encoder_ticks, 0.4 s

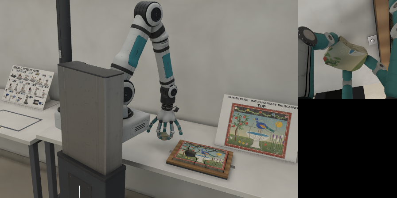R joints 13 19 142 2 19 132, 370 -66 80, 0 1 -100, -84 -55 0, 57, tips 0 -36 147, 90 -29 145, 22 30 146, -22 29 147, -89 -29 145. Torso joints 715. Base. Camera -769 -754 746, 77 54 -33, 59 -80 5
2191,2267,3668,2069,2261,3555,57,0,-36,147,90,-29,145,22,30,146,-22,29,147,-89,-29,145,715,0,0,2048

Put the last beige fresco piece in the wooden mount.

2380,2304,3602,2042,2289,3709,42,0,-27,143,90,-29,145,17,23,144,-17,23,144,-89,-29,145,715,0,0,2048
